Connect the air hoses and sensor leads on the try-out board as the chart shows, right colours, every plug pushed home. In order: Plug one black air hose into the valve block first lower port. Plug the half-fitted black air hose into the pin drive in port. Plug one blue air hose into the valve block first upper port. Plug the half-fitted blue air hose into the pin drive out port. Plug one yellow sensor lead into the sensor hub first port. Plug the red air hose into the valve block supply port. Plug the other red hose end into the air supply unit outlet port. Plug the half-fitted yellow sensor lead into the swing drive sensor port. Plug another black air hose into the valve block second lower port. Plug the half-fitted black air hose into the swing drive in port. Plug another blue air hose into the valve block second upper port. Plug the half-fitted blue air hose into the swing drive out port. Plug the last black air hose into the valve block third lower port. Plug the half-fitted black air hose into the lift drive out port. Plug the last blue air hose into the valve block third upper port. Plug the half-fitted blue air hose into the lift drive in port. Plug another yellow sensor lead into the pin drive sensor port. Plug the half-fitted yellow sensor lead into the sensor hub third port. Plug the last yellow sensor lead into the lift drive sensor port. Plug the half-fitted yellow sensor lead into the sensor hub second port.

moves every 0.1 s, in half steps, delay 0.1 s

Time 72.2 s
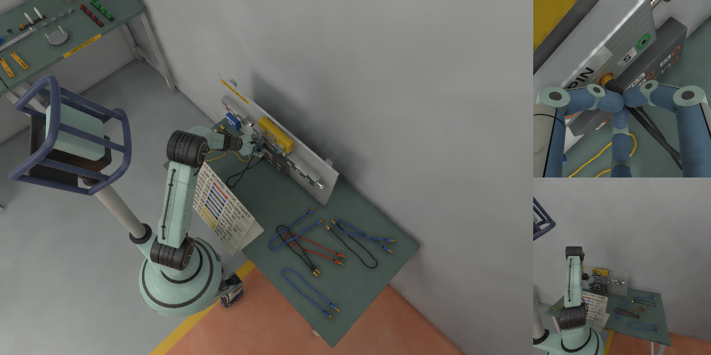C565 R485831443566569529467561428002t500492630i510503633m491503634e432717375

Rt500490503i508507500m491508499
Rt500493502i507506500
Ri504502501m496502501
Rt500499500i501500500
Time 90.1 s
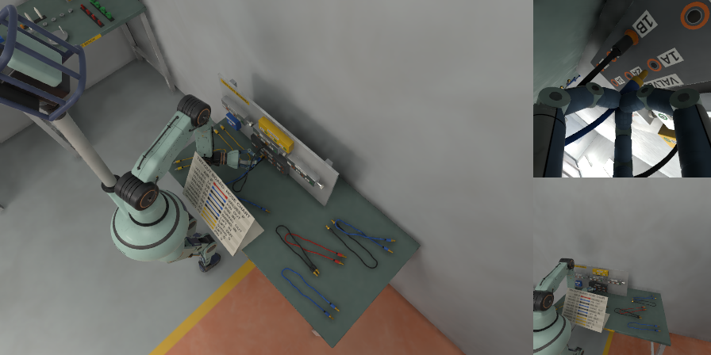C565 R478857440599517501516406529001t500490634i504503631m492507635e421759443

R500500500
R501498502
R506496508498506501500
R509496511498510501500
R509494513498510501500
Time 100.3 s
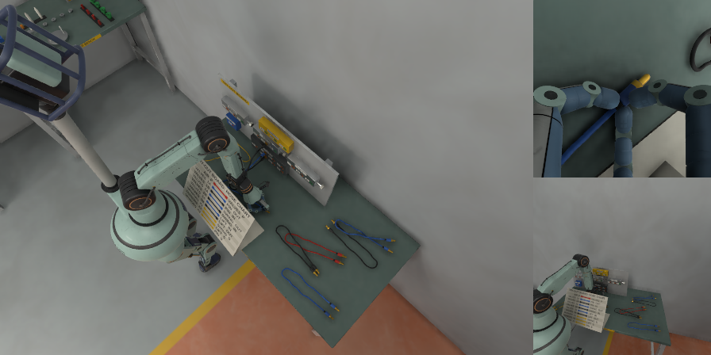C565 R486880384546582466480472406010t500488632i513508630m490508632e445742404

R499488498
R500478500i498499500m503497498
R500472500t500501500i500500501m502498499
R500472500
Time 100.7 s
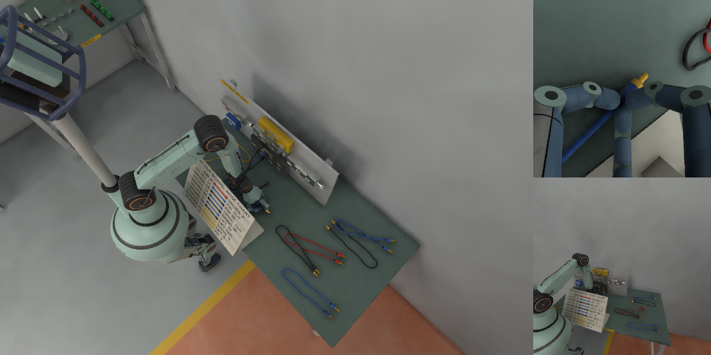C565 R486876384546582465480471406007t500489631i511506630m490506631e444738403

R500482500
hold
Rt500502499
hold
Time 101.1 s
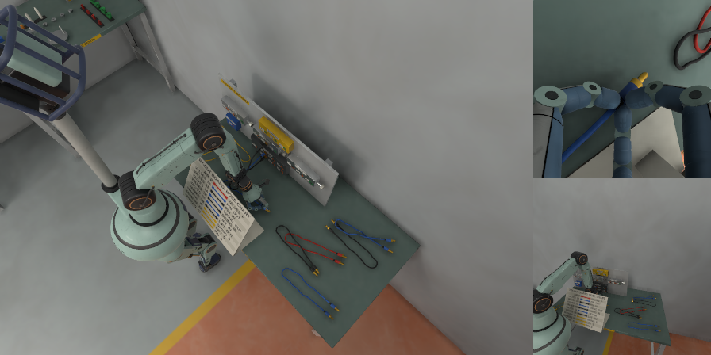C565 R486874384546582465480471406007t500489632i511506631m490506632e442736403

R500498500i499499499m503497498
R498480501499502498500t500503498i497499498m505497497
R493458502495504496500t500504498i496498498m506496496
R487434503493506496500t500505497i496498498m507495495
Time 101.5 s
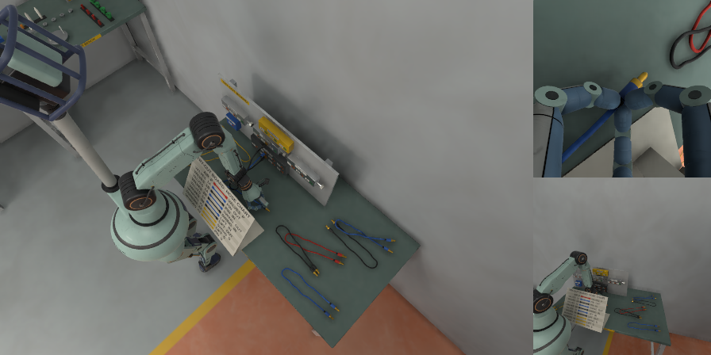C565 R485869384546581463479470407006t500489632i510506630m491506632e440732403

R480420505491506495500t500506497i496498498
R475412510490502499500i496498498m508495494
R469410514489498503500t500507496i495497498m509494494
R469412523490490508500t500507495i496497498m510492492
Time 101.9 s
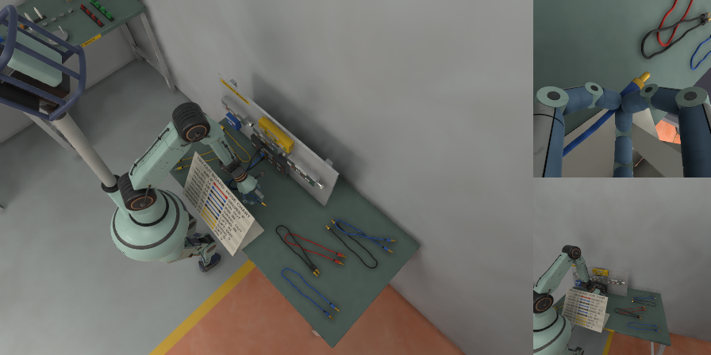C565 R480850386547577457477464410003t500490632i506504628m491507632e427718403

R468414533491480510500t500508495m511492492
R470422541492466514500i496498498
R470428548493456519500
R472440555493448519500
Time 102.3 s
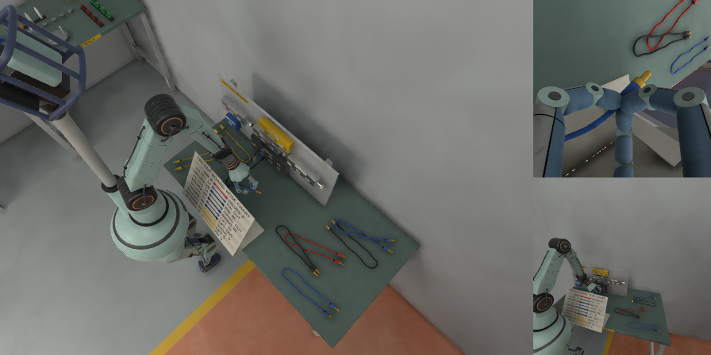C565 R473833395548580463502457410002t500491632i506503628m492507633e410704398

R473448559491440516500
R477458562489436511500
R480468565486436506500
R488480573485436500500
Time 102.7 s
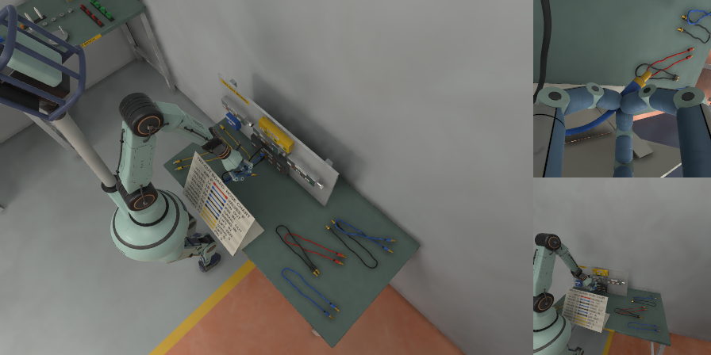C565 R468823408554582480545452425002t500491632i506503628m492507633e398697394

R492492581485438494500
R499504587487444488500
R505514586487450486500
R511522582490456485500
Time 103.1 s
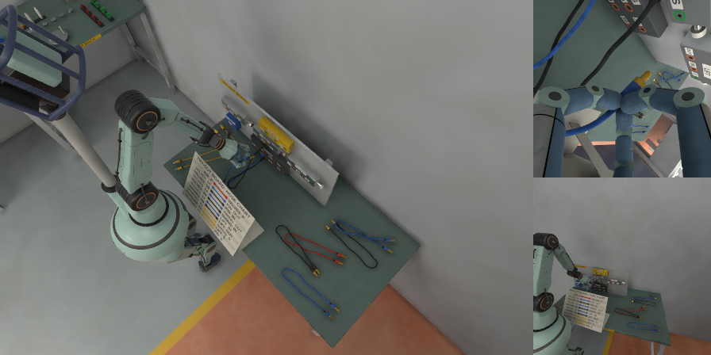C565 R468823427565576496567440456002t500491632i506504628m492507633e398699399

R510524575494462484500
R509524567495468486500
R507524556497472489500
R505522543498478491500
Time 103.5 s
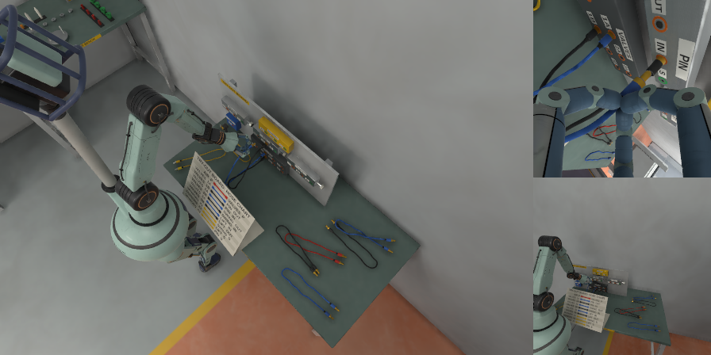C565 R470829444572568511569431478002t500491632i506503628m492507633e403705408

R503518534500484494500
R502512523501488496500t500507495i497498498m509492492
R500508515501492498500t500506497i498499500m508493494
R500504506501496498500
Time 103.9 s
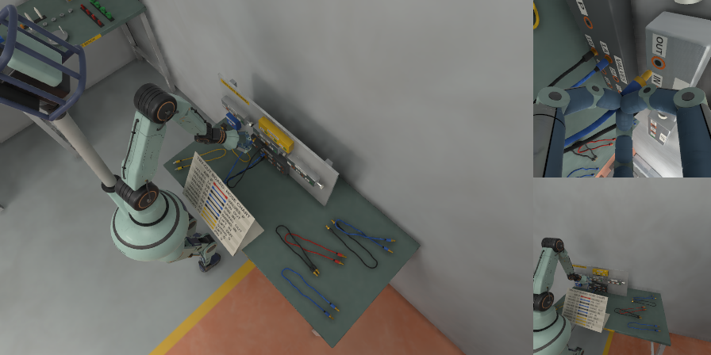C565 R470831448573567517569429483001t500491633i506504629m492507633e405708412

Rt500506496
Rt500507496m508492493
hold
hold
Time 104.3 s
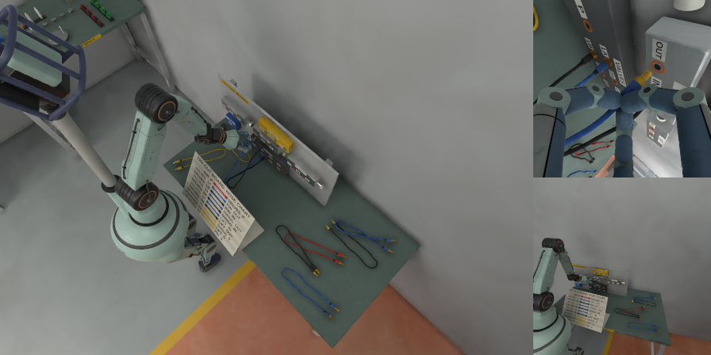C565 R470831448573566517568429483001t500491633i506504629m492507634e405708413

R506498502499504504500
R509498505498506506500
R512496508498508506500
R511496507498508508500
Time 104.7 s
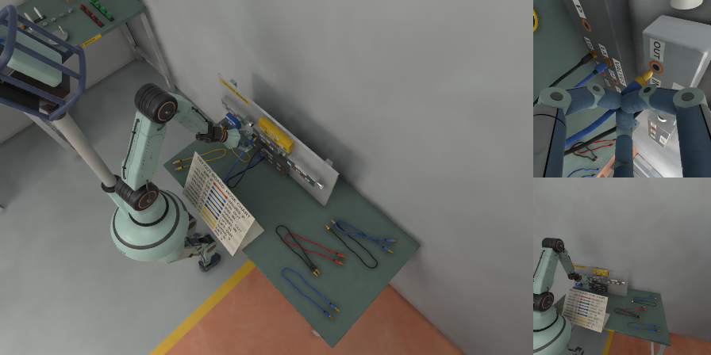C565 R472831449571569513570432480001t500491633i506504629m492507634e405708412

R507498504
R502500501
hold
hold
R501500502498502499500
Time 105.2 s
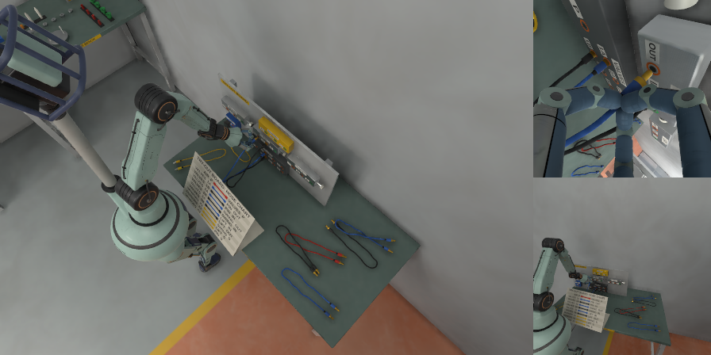C565 R473831450570570512571433480001t500491633i506504629m492507634e405708412

R503500503
R505500505
R508500508
R511500511503498497500
